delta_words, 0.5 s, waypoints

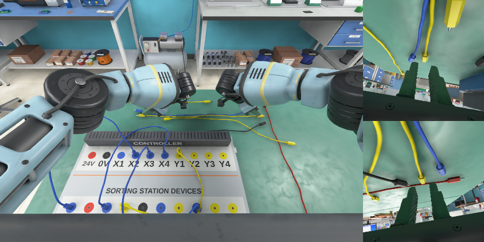R 311 469 434, 73 69 4, -5 0 100, 21. L -145 468 435, -73 68 11, -14 1 -99, 19. Base. Head 0 51. Camera 1360, 0 78 63, 100 0 0

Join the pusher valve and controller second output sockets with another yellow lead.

R right 15 down 25 tipright 1 L left 16 down 26 away 2 cw 1 close 1 B500500500
